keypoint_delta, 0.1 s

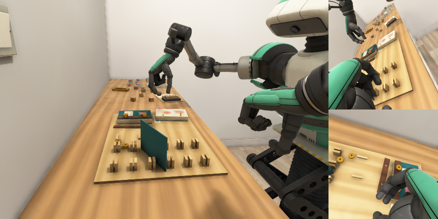R 2 166 699, 24 93 -26, -95 28 14, 20, tips 15 30 124, 23 64 125, 6 64 125, -10 40 66, -21 40 59. L 195 172 344, -8 97 25, 31 26 -92, 23, tips 17 -20 106, 17 -73 107, 6 -43 74, -10 -40 66, -21 -39 59. Base. Camera 330, 1 32 95, 100 -3 0

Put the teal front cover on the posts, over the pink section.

R493498444498507519487503508t500500500i500500500m500500500r500500500l500500500 L500500500501501496498498504t500500500m500500500r500500500l500500500 B500500500
